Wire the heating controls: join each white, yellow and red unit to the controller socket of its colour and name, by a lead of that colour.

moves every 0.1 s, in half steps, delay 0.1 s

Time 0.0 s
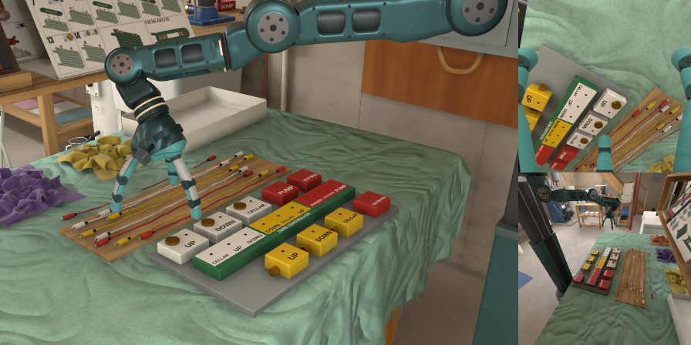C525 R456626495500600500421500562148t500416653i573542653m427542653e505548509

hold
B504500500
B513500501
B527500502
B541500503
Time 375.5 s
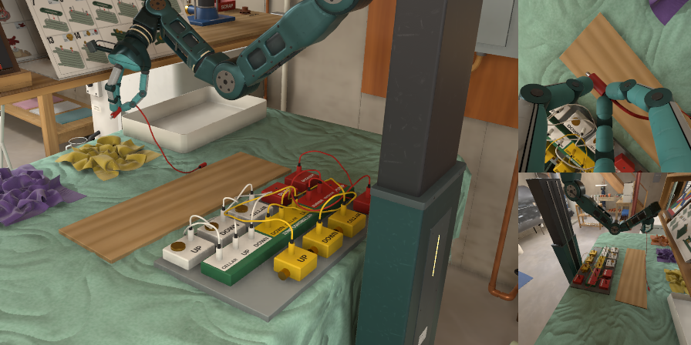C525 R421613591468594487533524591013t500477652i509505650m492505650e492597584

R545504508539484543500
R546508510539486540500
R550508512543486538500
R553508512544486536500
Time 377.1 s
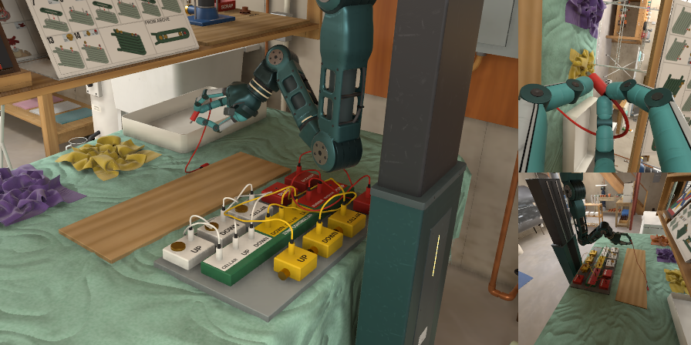C525 R469621605411533531485414548013t500477652i509505650m492505650e544622546

R563524519548468483500
R563526519545466480500
R562530517541464478500
R559532517540462476500
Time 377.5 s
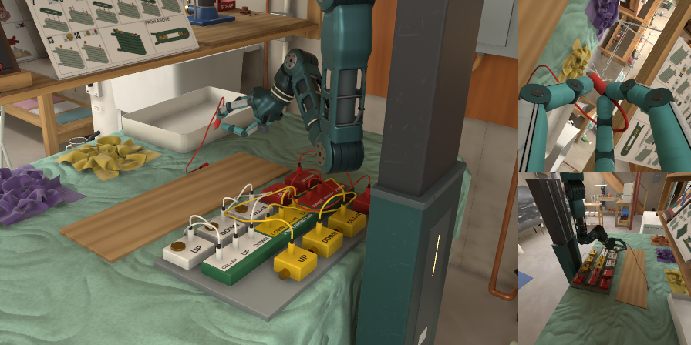C525 R483627608410538520464407513013t500477652i509505650m492505650e544622544

R558536518536460474500
R556540517533456474500
R555544515526454475500
R552544515523452474500
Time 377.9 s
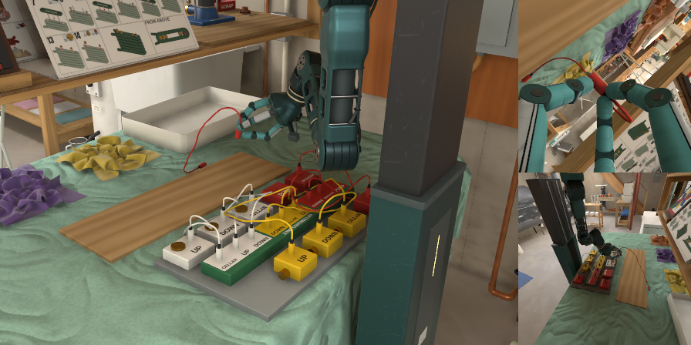C525 R495635611414550503450416479013t500477652i509505650m492505650e543622548

R548544513517448474500
R548546513513446474500
R546548512507446477500
R541548511504444479500
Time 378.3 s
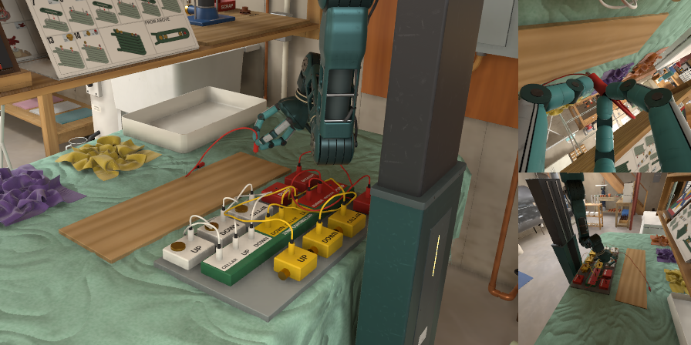C525 R505646613428565478450428452013t500477652i509505650m492505650e542622557

R537546509498444481500
R532546508492444483500
R526546507488444484500
R519544508484444487500
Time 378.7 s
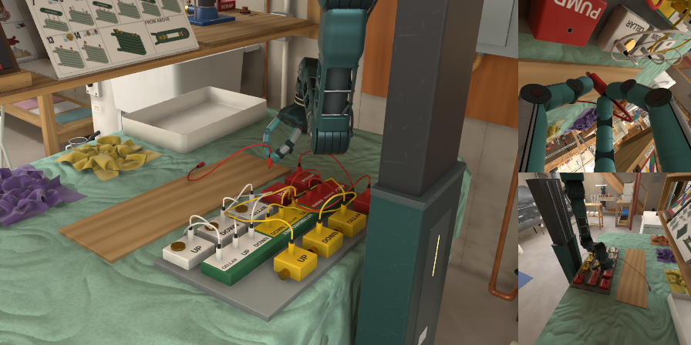C525 R513656614451570449465430438012t500477652i509505650m492505650e541620569

R511542507482444486500
R505538503481450489500
R501524502489468493500
hold
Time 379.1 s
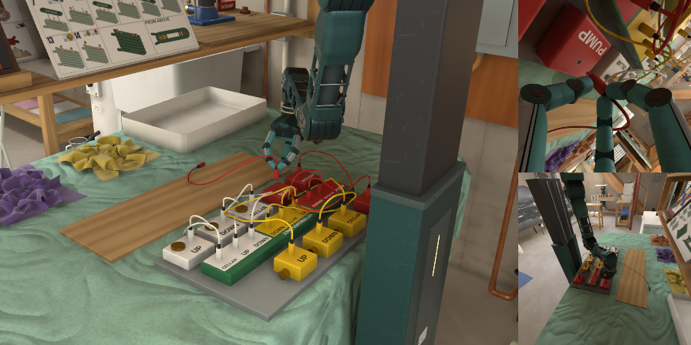C525 R515663614477565428481424438012t500477652i509505650m492505650e537616580

R502500499500498500500
hold
R500500500
hold
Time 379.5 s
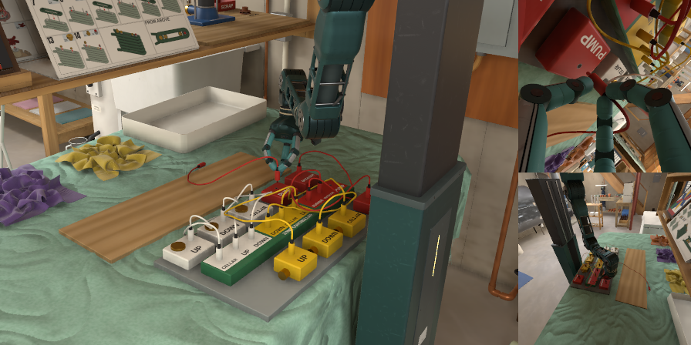C525 R516663614477565428482424438012t500477652i509505650m492505650e537616580

hold
hold
hold
hold
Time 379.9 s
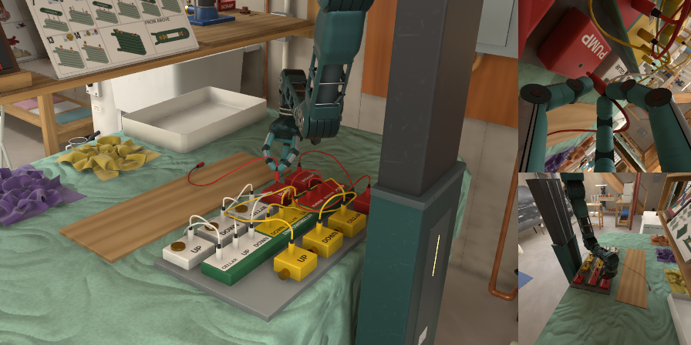C525 R515663614477565428481424438012t500477652i509505650m492505650e537616580

R501510502
R502520503
R500522500
R495516497
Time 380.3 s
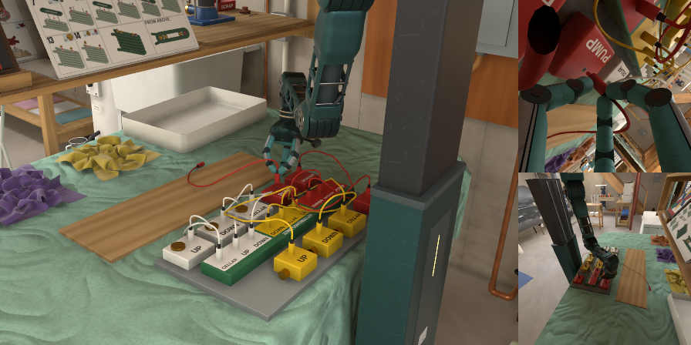C525 R516666614477565427481424438012t500477652i509505650m492505650e537616580

R493512495
R498512497
R500516497
R500518497
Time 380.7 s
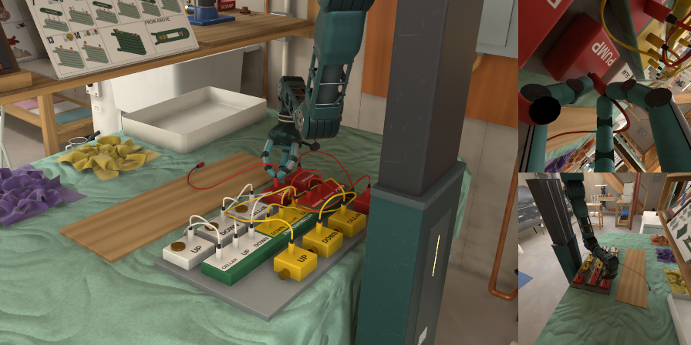C525 R515669614477565427482424438013t500477652i509505650m492505649e537616580

R499520498
R499518498
R499516498
hold
